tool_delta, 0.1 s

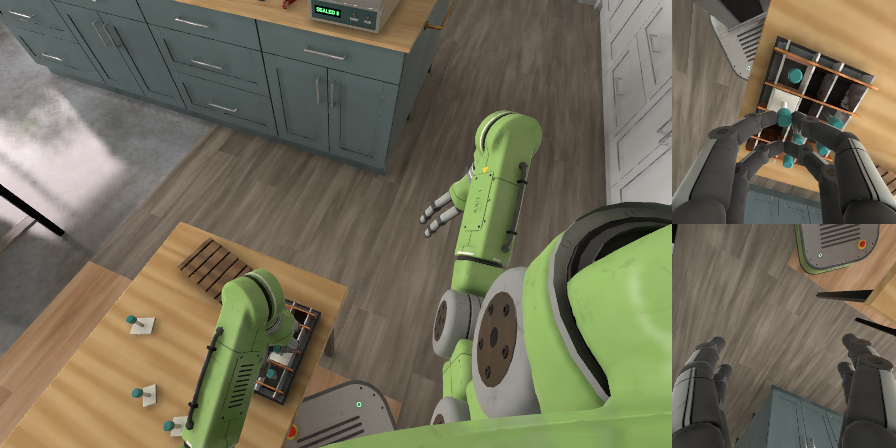R 276 621 398, 0 100 0, -99 0 -14, 126, tips 18 -74 147, 18 74 147, -18 74 147, -18 -74 147. L -126 726 164, 0 100 0, -100 0 5, 12, tips 18 13 146, 18 -14 146, -18 -5 143, -18 6 143. Base. Camera 1594, 0 84 54, 100 0 0

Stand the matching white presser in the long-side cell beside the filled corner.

R500500500 L500501502500500500488t500484493i500523489m500514493r500487493 B500500500
